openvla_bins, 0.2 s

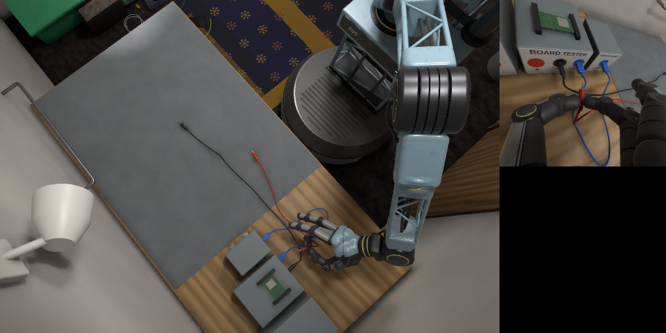R 183 256 1110, -78 15 61, -33 -93 -18, 3, tips 0 -16 159, 30 94 176, 0 11 161, -30 95 176. Camera 1207, 0 -20 -98

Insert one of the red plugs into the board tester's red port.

139 155 129 135 124 101 0 128 128 128 128 128 128 128 128 128 128 128 128
